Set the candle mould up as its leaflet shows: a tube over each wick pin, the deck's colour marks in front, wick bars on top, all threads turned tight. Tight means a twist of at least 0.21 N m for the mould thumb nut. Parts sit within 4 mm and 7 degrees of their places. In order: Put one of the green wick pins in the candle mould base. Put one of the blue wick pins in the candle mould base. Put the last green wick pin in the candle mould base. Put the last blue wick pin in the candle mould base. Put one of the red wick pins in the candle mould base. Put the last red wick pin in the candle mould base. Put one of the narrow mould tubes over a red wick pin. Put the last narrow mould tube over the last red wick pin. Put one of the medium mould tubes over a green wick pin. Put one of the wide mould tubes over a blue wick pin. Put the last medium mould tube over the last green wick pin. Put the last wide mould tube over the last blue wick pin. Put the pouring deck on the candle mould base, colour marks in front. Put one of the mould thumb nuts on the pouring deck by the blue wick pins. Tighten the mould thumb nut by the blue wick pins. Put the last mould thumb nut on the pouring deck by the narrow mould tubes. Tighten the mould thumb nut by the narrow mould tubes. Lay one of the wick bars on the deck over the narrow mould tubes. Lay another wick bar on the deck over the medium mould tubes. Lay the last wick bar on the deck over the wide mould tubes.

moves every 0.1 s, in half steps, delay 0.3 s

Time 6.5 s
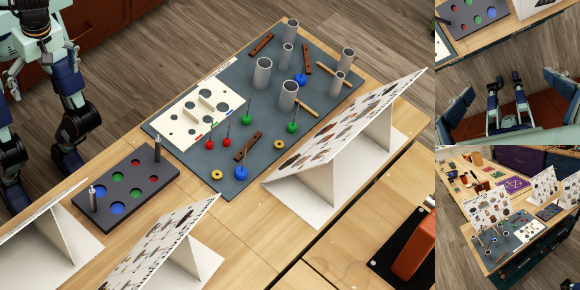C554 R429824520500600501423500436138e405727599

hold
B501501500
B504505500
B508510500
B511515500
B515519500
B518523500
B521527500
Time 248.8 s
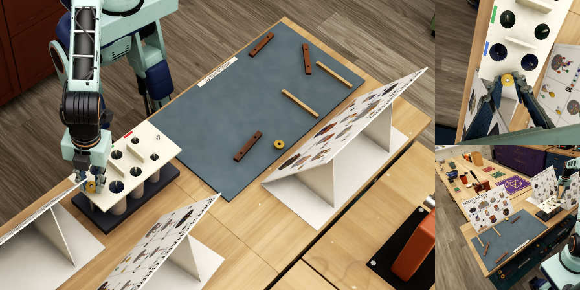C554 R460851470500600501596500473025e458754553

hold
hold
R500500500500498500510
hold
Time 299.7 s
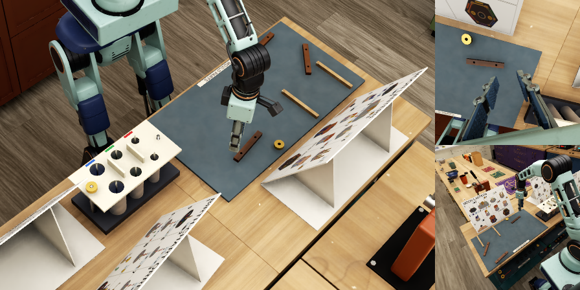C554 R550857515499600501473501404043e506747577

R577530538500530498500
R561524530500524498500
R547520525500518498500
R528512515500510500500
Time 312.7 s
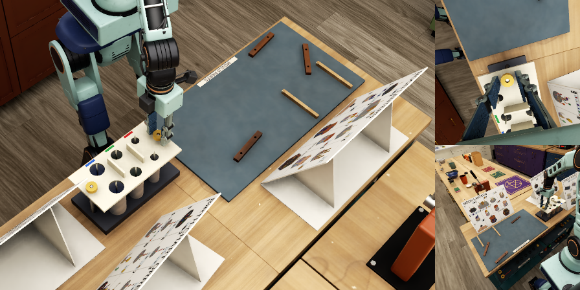C554 R496851510499600501573501432037e474733579

hold
hold
hold
R500500500500506500492
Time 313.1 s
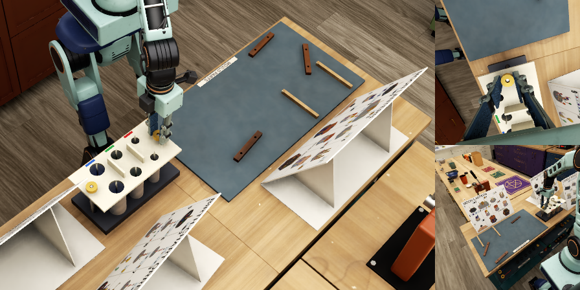C554 R496851510499600501573501432027e474733579

R500500500500544500500
R500500500500586500500e522502507
R500500500500606500500
R500500500500606500500
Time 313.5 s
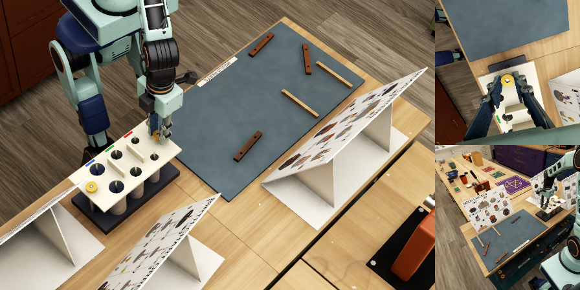C554 R496851510500600501563501423027e475733579

R500500500500606500500
R500500500500606502500
R500500500500606502500
R500500500500608500500
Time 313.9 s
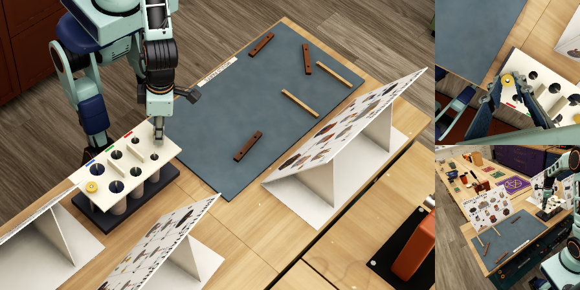C554 R496851510500600501487501401026e480734581

R500500500500608500500
R500500500500606500500
R500500500500606500500
R500500500500606500500
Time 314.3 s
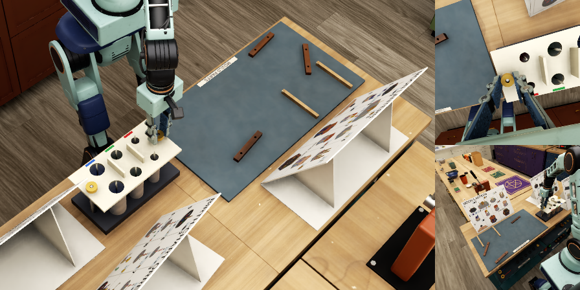C554 R496851510500600501419500441026e484734582

R500500500500606500500e532508507
R500500500500608500500
R500500500500608502500
R500500500500606502500
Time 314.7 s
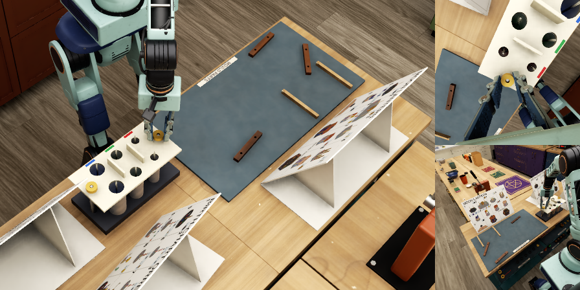C554 R496851510500600501401500517026e490735583

R500500500500606502500
R500500500500606500500
R500498500498604500500
R500498500498608502500
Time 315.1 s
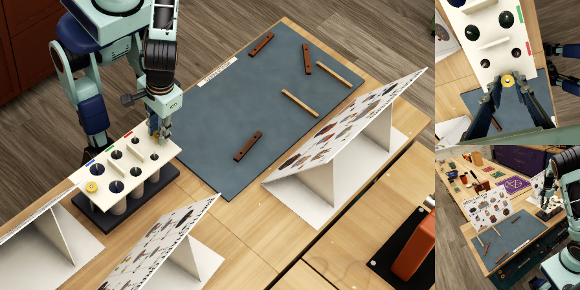C554 R496851510500600501446499584026e496737585

R500498500500608502500
R500498500500606500500e542520507
R500498500498606500500
R500498500498608502500
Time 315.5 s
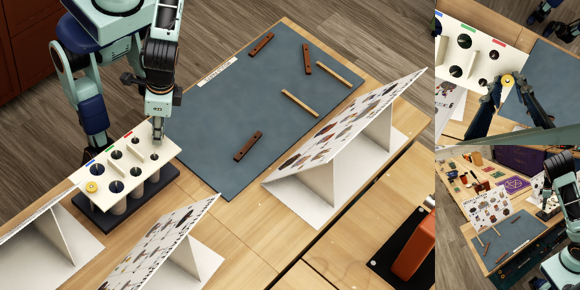C554 R496851510500600501524499597026e503740586

R500498500500608502500
R500498500500608502500
R498498500500608502500
R498498500500598502500
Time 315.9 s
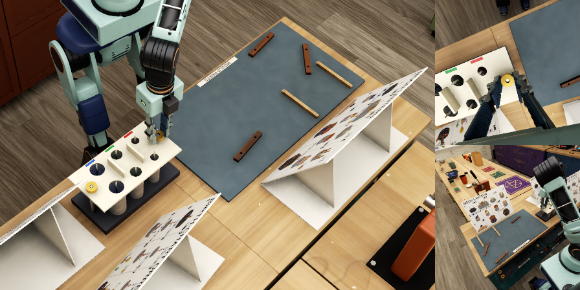C554 R497851510500600501586499550026e512745588

R498498500500562502500
hold
R498498500498502500500
hold
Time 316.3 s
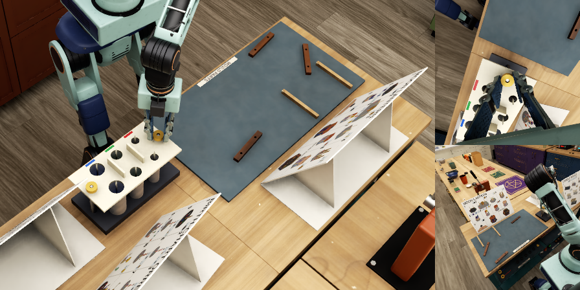C554 R497851510500600501599501485026e519751588

R498498500500500500500
hold
R498498500500500500510
hold
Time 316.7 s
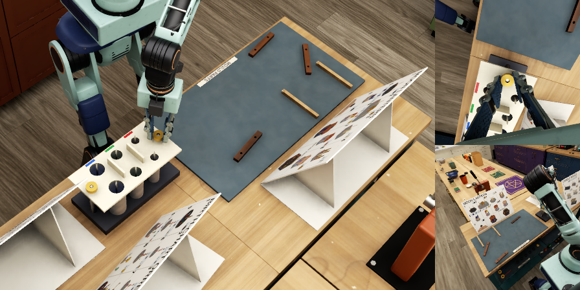C554 R497851510500600501599500484026e519751588

hold
hold
R502500500500492500500
R502500502500454500500
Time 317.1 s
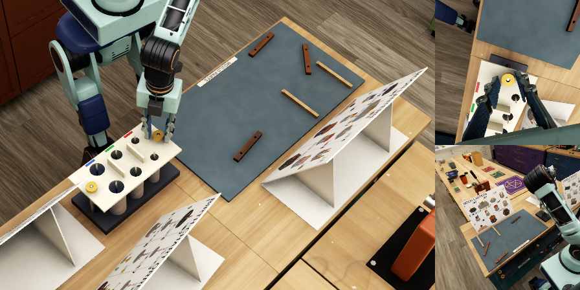C554 R496851510500600501599500484036e519751588

R500500500500414500500
R500500500502394500500
R500500500502390500500
R500500500500394500500e466476497
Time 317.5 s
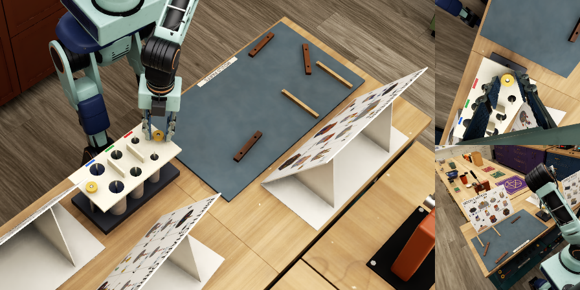C554 R496851510500600501599500517036e515748588

R500498500500392498500
R500498500500392498500
R500500500500392500500
R500500500500392500500
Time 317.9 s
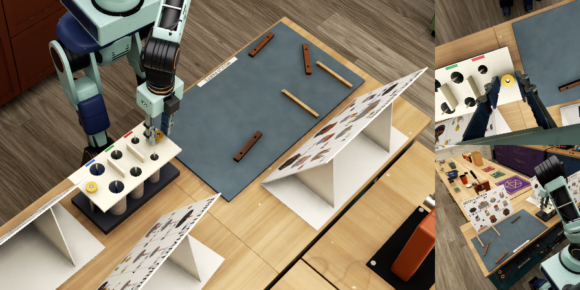C554 R496851510500600501554499584036e507742587

R502500500500390500500
R500498500500394500500
R500500502502392500500
R500500500502392500500
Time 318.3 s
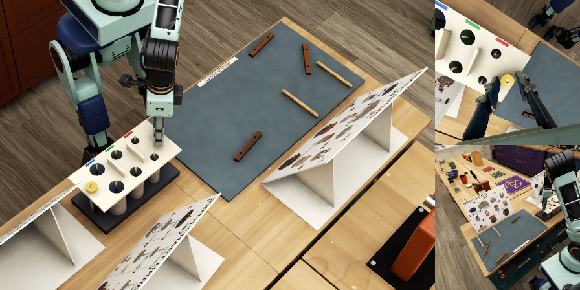C554 R496851510499600501475499597036e499738585

R500500498500390498500
R500500500500392498500e476494495
R500500502500394500500
R502500500500394500500
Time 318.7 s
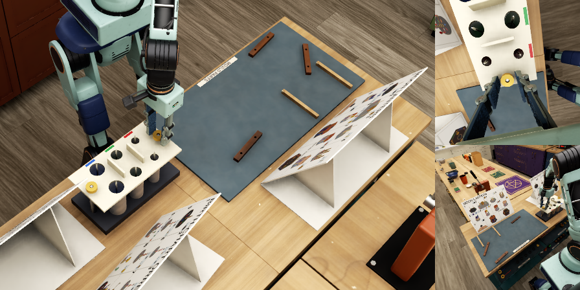C554 R497851510500600501412499547036e492736584

R500498500500392500500
R498500500502392500500
R500500500502392500500
R500500500500390500500
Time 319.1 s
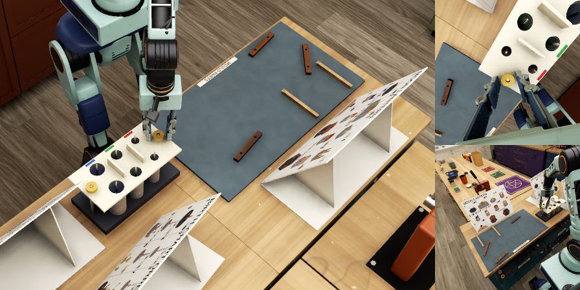C554 R497851510500600500405500468036e486734583

R500500500500390498500
R500500500500392498500
R500500498500394500500
R500500500500394500500
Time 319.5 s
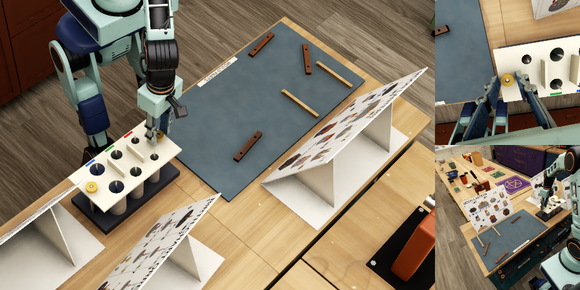C554 R496851510500600501460501408036e481734581

R502500500500390500500
R500500500500392498500
R500500500500400498500e486498498
R500500500500440500500
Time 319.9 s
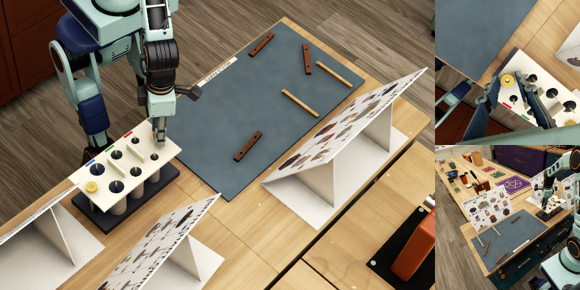C554 R496851510499600501540501408036e476733579

R502500502500478500500
R500500500
hold
R500500500500500500500
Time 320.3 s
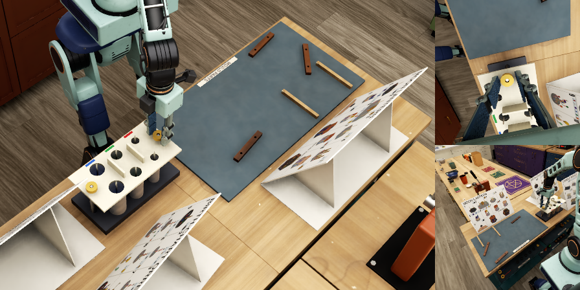C554 R497851510500600501578501437036e475733579

hold
R500500500500500500483
hold
hold
hold
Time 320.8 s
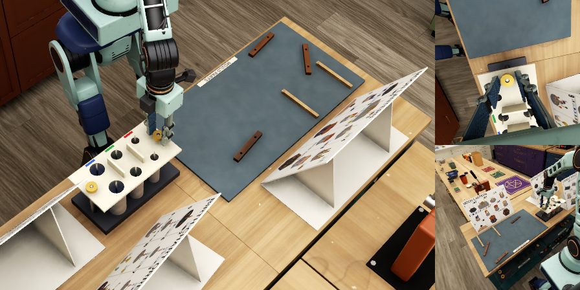C554 R496851510500600501578501437033e475733579

hold
hold
R500500500500524500500
R500500500500568500500
R500500500500598502500
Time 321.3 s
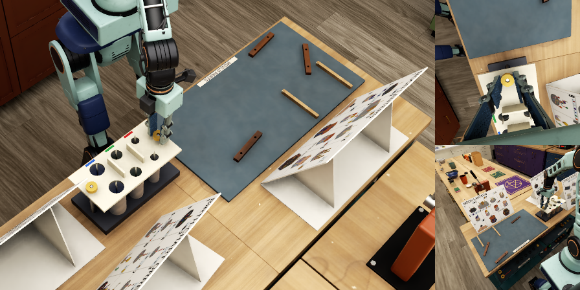C554 R496851510500600501578501437027e475733579

R500500500500606502500
R500500500500608500500
R500500500500608500500
R500500500500606502500
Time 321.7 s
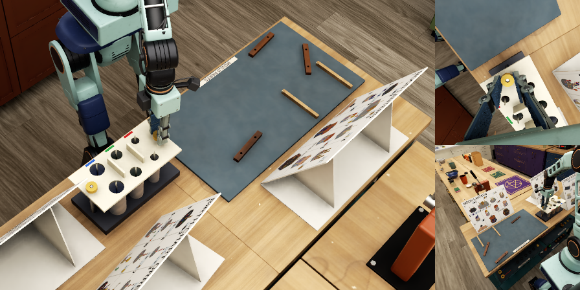C554 R496851510500600501535501406027e478733580

R500500500500608502500
R500500500500610500500
R500500500500606500500
R500500500500606500500
